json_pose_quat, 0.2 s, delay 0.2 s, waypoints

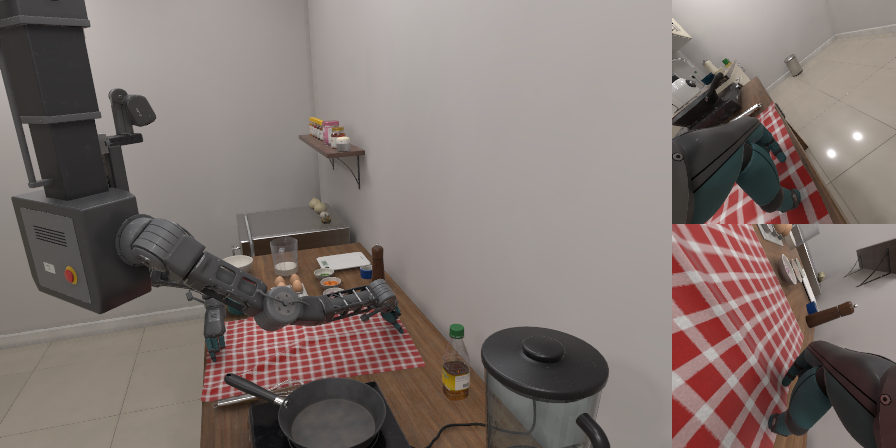R 666 -552 14, 35 -35 -87, 72 70 1, 27, tips 14 17 125, 15 75 126, 6 44 74, -10 40 66. L 248 -124 15, -1 -2 -100, 72 69 -2, 27, tips 16 -18 124, 15 -76 126, 6 -44 74, -10 -40 66. Base. Camera -614 -1200 827, 79 54 -30, 55 -83 -5
{"right": {"position": [0.666, -0.552, 0.014], "rotation": [0.239, 0.376, 0.890, -0.097], "gripper": 0.027, "thumb": [0.014, 0.017, 0.125], "index": [0.015, 0.075, 0.126], "middle": [0.006, 0.044, 0.074], "ring": [-0.010, 0.040, 0.066]}, "left": {"position": [0.248, -0.124, 0.015], "rotation": [0.001, -0.394, -0.919, 0.010], "gripper": 0.027, "thumb": [0.016, -0.018, 0.124], "index": [0.015, -0.076, 0.126], "middle": [0.006, -0.044, 0.074], "ring": [-0.010, -0.040, 0.066]}, "base": [0.000, 0.000, 0.000]}

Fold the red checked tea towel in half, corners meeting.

{"right": {"position": [0.664, -0.552, 0.008], "rotation": [0.235, 0.370, 0.893, -0.102], "gripper": 0.016, "thumb": [0.015, 0.024, 0.125], "index": [0.015, 0.069, 0.126]}, "left": {"position": [0.247, -0.124, 0.012], "rotation": [0.003, -0.394, -0.919, 0.012], "gripper": 0.013, "thumb": [0.015, -0.029, 0.125], "index": [0.015, -0.070, 0.126], "middle": [0.006, -0.044, 0.073], "ring": [-0.010, -0.039, 0.065]}}
